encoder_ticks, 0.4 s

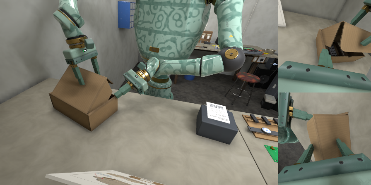R joints 91 22 -112 75 126 -72 -25, 508 -94 159, -8 20 -98, 100 6 -7, 75. L joints 44 26 -93 101 -10 -69 121, 461 10 93, 84 -33 -42, -28 -94 18, 0. Torso joints 414. Base. Camera 832 334 414, -73 -43 -53, -54 84 6
3089,2294,772,2905,3482,1226,1765,75,2549,2339,987,3193,1936,1267,3427,0,414,0,0,2048

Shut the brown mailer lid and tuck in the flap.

3090,2318,752,2966,3359,1320,1812,75,2548,2334,985,3183,1937,1272,3426,0,414,0,0,2048
